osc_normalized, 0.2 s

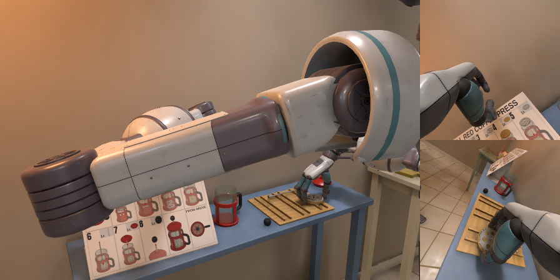R 648 -143 37, 0 0 -100, 0 100 0, 70, tips 22 13 153, 30 102 154, 6 103 155. L 565 415 347, 50 19 -85, -85 -9 -52, 12, tips 24 -35 133, 26 -81 135, 8 -54 93. Base. Camera -525 583 699, 93 -23 -29, -25 -97 -3

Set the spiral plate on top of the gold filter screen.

[0.000, 0.000, 0.000, 0.000, 0.000, 0.000, 0.08, 0.000, 0.000, 0.000, 0.000, 0.000, 0.000, 0.000, 0.000, 0.000, 0.006, -0.012, 0.001, -0.005, 0.002, -0.009, 0.80, 0.000, 0.000, 0.000, 0.000, 0.000, 0.000, 0.000, 0.000, 0.000, 0.000, 0.000, 0.000]
